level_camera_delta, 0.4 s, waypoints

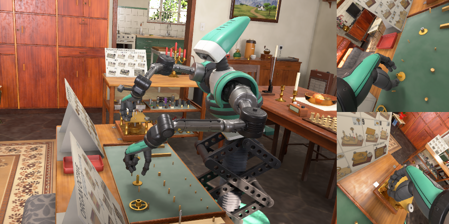R -166 479 1525, 0 100 0, -58 0 81, 17, tips 14 30 124, 25 61 126, 6 63 125, -10 42 56, -22 41 51. L -69 532 1075, 0 100 0, 88 0 -47, 30, tips 15 -24 124, 24 -69 125, 6 -69 125, -10 -40 66, -22 -39 60. Base. Camera 595, 2 27 96, 100 -8 0

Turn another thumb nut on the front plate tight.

R501501501501576499485t502516495i498490497m500493497r500500500l500501499 L500500500500500500501t500500500i499500500m500501500r500500500l500500500 B500500500
